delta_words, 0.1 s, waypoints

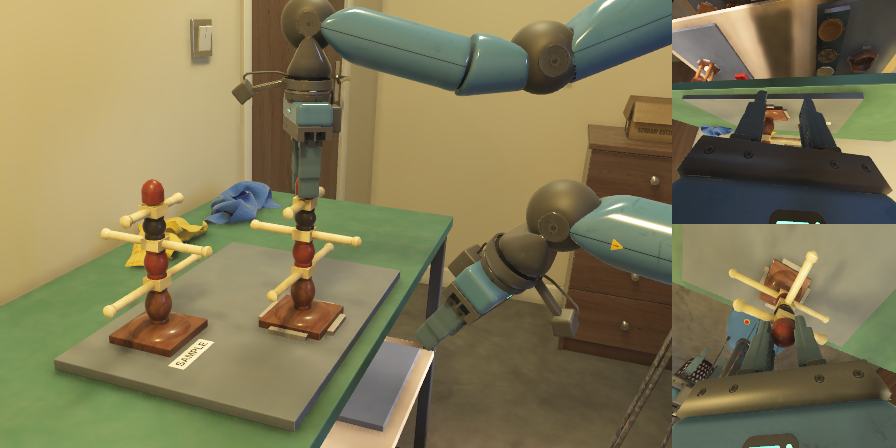R -34 247 898, 0 100 0, -28 0 96, 28. L 145 378 724, -45 81 38, -65 0 -76, 42. Base. Camera 480, 1 32 95, 100 -4 0

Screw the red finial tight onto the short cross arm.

R right 0 cw 2 open 9 L up 1 away 1 tipaway 0 B500500500
